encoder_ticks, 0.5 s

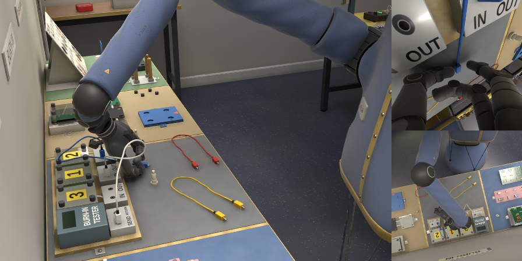R joints 119 7 -145 88 -81 44 -114, 737 -229 22, -41 -41 -82, -9 -87 49, 0, tips 0 -16 167, 15 31 178, -15 -25 119. Torso joints 567. Base. Camera 579 1049 720, -1 -91 -42, -100 2 -4
3402,2131,396,3051,1128,2548,753,0,0,-16,167,15,31,178,-15,-25,119,567,0,0,2048

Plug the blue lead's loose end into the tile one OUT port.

3413,2130,395,3051,1119,2556,744,0,0,-17,168,15,31,178,-15,-25,119,567,0,0,2048
